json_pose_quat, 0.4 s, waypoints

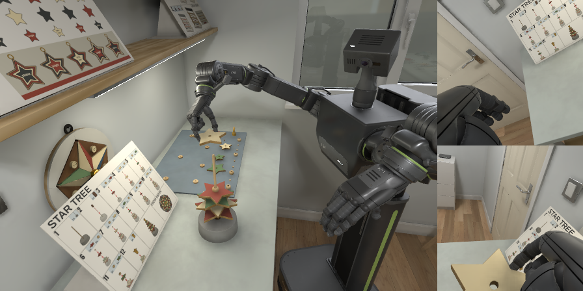R 583 54 352, -24 38 -89, 85 53 0, 34, tips 13 7 105, 12 69 105, 5 38 53, -8 36 47, -18 35 43. L 363 439 345, 0 0 -100, -100 0 0, 81, tips 13 10 103, 18 -89 104, 3 -90 105, -11 -90 102, -24 -88 86. Base. Camera 635 746 704, -11 -86 -49, -99 15 -5
{"right": {"position": [0.583, 0.054, 0.352], "rotation": [0.204, -0.474, -0.849, -0.111], "gripper": 0.034, "thumb": [0.013, 0.007, 0.105], "index": [0.012, 0.069, 0.105], "middle": [0.005, 0.038, 0.053], "ring": [-0.008, 0.036, 0.047], "little": [-0.018, 0.035, 0.043]}, "left": {"position": [0.363, 0.439, 0.345], "rotation": [0.001, 0.707, -0.707, 0.000], "gripper": 0.081, "thumb": [0.013, 0.010, 0.103], "index": [0.018, -0.089, 0.104], "middle": [0.003, -0.090, 0.105], "ring": [-0.011, -0.090, 0.102], "little": [-0.024, -0.088, 0.086]}, "base": [0.000, 0.000, 0.000]}

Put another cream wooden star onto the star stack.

{"right": {"position": [0.579, 0.081, 0.322], "rotation": [0.203, -0.471, -0.851, -0.112], "gripper": 0.019, "thumb": [0.013, 0.024, 0.102], "index": [0.014, 0.054, 0.103], "middle": [0.005, 0.038, 0.052], "ring": [-0.008, 0.035, 0.047], "little": [-0.018, 0.034, 0.044]}}
